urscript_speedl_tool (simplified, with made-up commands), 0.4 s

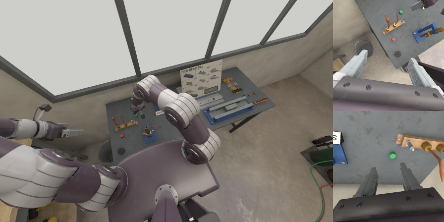R -225 788 457, -22 95 22, -76 -3 -65, 52. L -471 547 209, 20 92 35, 94 -7 -34, 94. Base. Camera 1726, 0 86 50, 100 0 0

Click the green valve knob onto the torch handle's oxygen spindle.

right: speedl(in_tool([-0.022, 0.024, 0.109, -0.02, 0.00, -0.27]), a=5)
right: rq_move(113)
left: speedl(in_tool([0.000, 0.000, 0.000, 0.00, 0.00, 0.00]), a=5)
left: rq_move(0)
set_base([0.000, 0.000, 0.000])
